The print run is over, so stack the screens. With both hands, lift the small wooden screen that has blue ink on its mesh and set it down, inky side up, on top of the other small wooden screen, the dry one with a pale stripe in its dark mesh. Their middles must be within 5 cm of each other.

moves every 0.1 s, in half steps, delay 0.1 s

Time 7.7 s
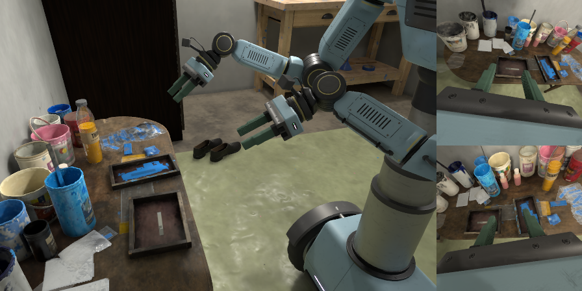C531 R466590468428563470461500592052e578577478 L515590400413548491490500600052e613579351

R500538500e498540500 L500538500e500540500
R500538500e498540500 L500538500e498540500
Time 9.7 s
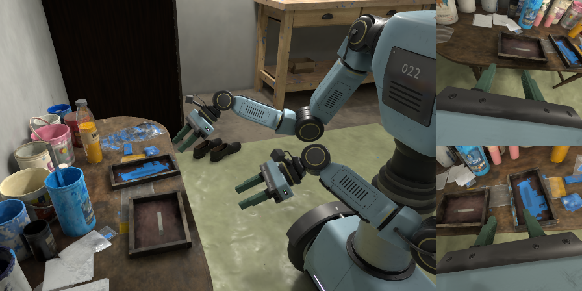C531 R466635468428563470461500592052e578621478 L515634400413548491490500600052e613623351

R500540500e500540500 L500540500e500540500
R500538500e498540500 L500538500e498540500
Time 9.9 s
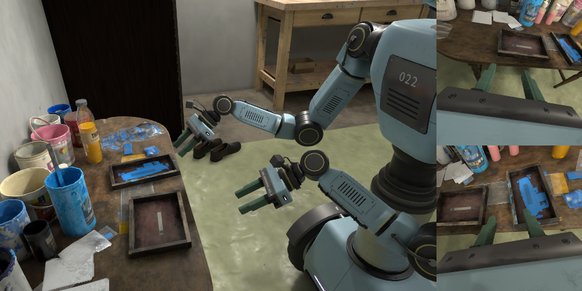C531 R466639468428563470461500592052e578626478 L515639400413548491490500600052e613628351

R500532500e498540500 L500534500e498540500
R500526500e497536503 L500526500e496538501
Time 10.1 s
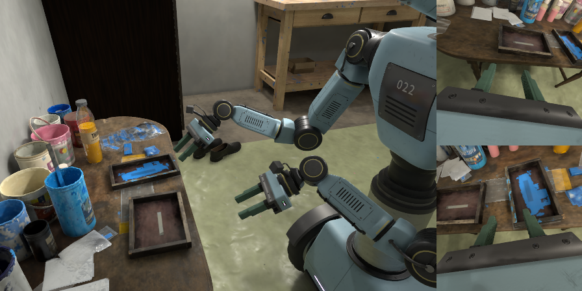C531 R466642468428563470461500592052e578628478 L515642400413549491490500600052e613630351

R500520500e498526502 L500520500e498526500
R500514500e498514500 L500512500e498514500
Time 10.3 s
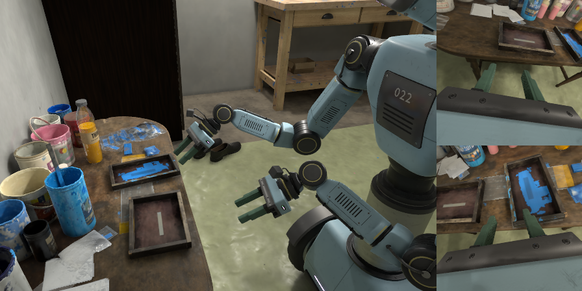C531 R466646468428563470461500592052e577633478 L515646400413549491490500600052e612636351

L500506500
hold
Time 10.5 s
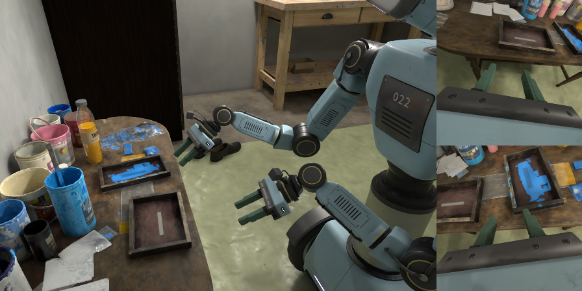C531 R466647468428563470461500592052e577634478 L515646400413548491490500600052e612636351

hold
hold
